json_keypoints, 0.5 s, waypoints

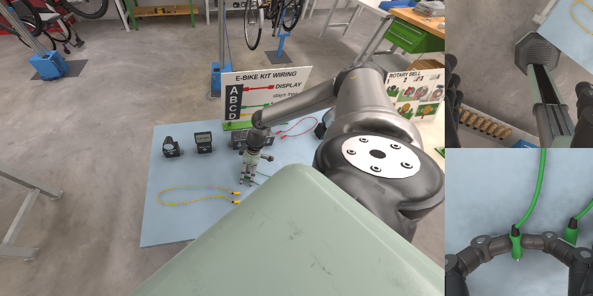R 365 -416 7, 0 2 -100, -63 78 1, 6, tips 0 -15 128, 23 92 138, 0 8 130, -23 91 138. L 382 250 517, 0 0 -100, 0 -100 0, 126, tips 0 76 145, 23 -74 147, 0 -74 147, -23 -74 147. Base. Head -38 54. Camera 111 -46 762, 46 -37 -81, -62 -78 0
{"right": {"points": [365.0, -417.7, 127.2, 372.8, -425.7, 7.0, 356.7, -405.6, 7.4], "thumb": [0.0, -15.3, 128.0], "index": [23.0, 92.1, 137.5], "middle": [0.0, 8.1, 129.9], "ring": [-23.0, 91.3, 138.3]}, "left": {"points": [382.3, 250.3, 637.2, 382.1, 177.3, 517.1, 381.9, 323.4, 517.2], "thumb": [0.0, 75.7, 144.9], "index": [23.0, -74.0, 146.6], "middle": [0.0, -74.0, 146.6], "ring": [-23.0, -74.0, 146.6]}, "base": [0.0, 0.0, 0.000], "head": [-0.671, 0.941]}

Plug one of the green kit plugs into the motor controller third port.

{"right": {"points": [337.5, -429.7, 190.4, 338.6, -427.7, 70.0, 329.0, -410.2, 71.9], "thumb": [0.0, -2.1, 120.6], "index": [23.0, 79.4, 144.3], "middle": [0.0, -13.9, 114.6], "ring": [-23.0, 82.5, 143.6]}, "left": {"points": [381.7, 249.7, 637.5, 381.6, 176.8, 517.4, 381.4, 322.9, 517.6]}, "base": [0.0, -0.1, 0.000]}
